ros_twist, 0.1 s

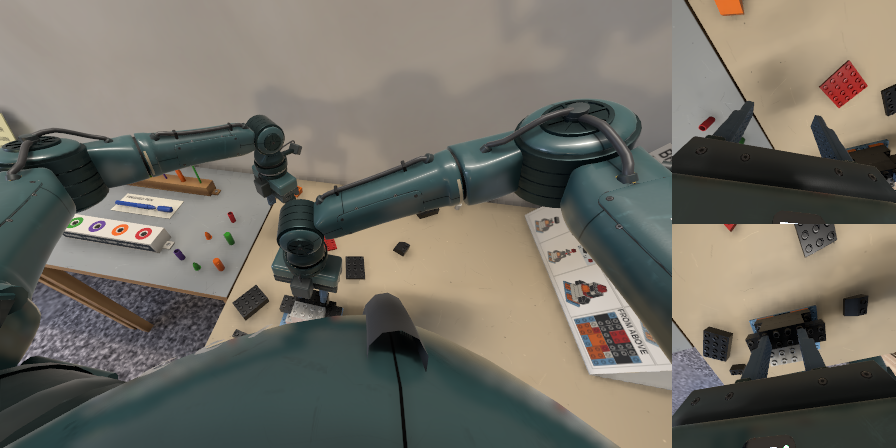R 311 97 87, 0 0 -100, -5 -100 0, 38. L 522 228 90, -1 0 -100, -57 -82 1, 81. Base. Head 10 50. Camera 105 13 561, 64 11 -76, 17 -99 0

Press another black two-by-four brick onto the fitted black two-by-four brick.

right_twist: {linear: {x: 0.003, y: -0.020, z: 0.110}, angular: {x: 0.02, y: -0.03, z: 0.18}}
right_gripper: {position: 0.038}
left_twist: {linear: {x: 0.000, y: 0.000, z: 0.000}, angular: {x: 0.00, y: 0.00, z: 0.00}}
left_gripper: {position: 0.081}
cmd_vel: {linear: {x: 0.000, y: 0.000}, angular: {z: 0.00}}
head: {pan: 0.00, tilt: 0.00}
